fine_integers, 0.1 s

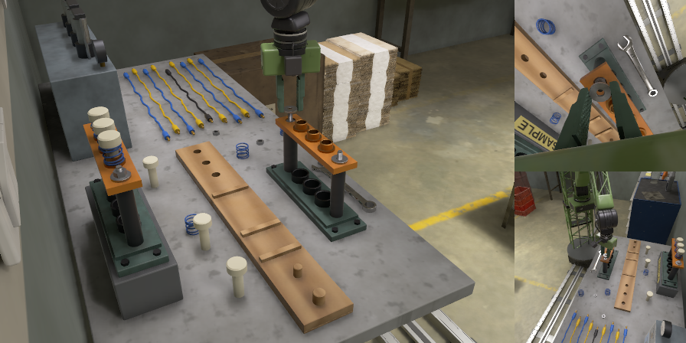R 937 -205 166, 0 0 -100, -90 -43 0, 28. Base. Camera 660 679 600, 32 -79 -53, -94 -35 -4
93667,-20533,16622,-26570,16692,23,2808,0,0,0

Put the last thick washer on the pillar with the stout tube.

93667,-20534,16022,-26571,16691,25,1833,-8,6,2
